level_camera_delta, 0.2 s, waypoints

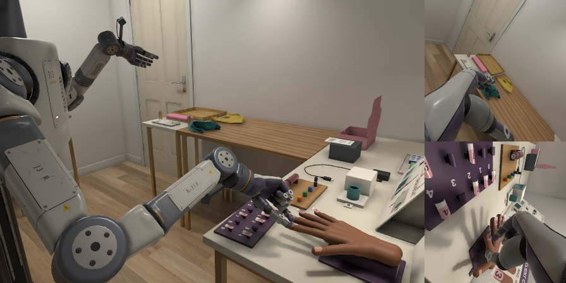R 177 386 597, 63 60 -48, 51 14 85, 11, tips 15 29 125, 15 65 126, 7 44 74, -10 41 66, -22 39 59. L -268 3 1318, 87 34 35, 39 -6 -92, 96, tips 15 12 123, 21 -106 124, 4 -106 125, -13 -107 122, -28 -104 102. Base. Camera 467, -1 29 96, 100 2 0

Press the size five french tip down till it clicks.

R500502500500500500501t500500500i501500500m500500499r500499499l500500500 B500500500
